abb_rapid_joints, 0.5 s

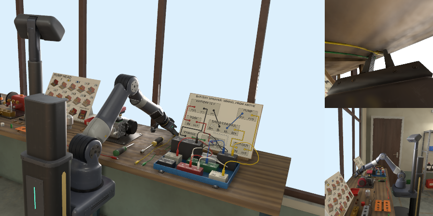R joints 8 52 68 -42 22 -125, 738 -145 16, 63 -33 -71, 48 88 1, 28. Torso joints 364. Base. Camera -975 -823 674, 88 40 -26, 43 -90 7
MoveAbsJ [7.6,51.7,68.5,-42.0,21.8,-124.7], vmax, fine, tool0;
g_MoveTo 28.5;
Set_torso [363.9];
Set_base [0.0,0.0,0.0];

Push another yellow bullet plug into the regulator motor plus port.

MoveAbsJ [7.6,51.9,68.5,-42.5,21.6,-124.2], vmax, fine, tool0;
g_MoveTo 0.5;
Set_base [0.0,-0.2,0.0];
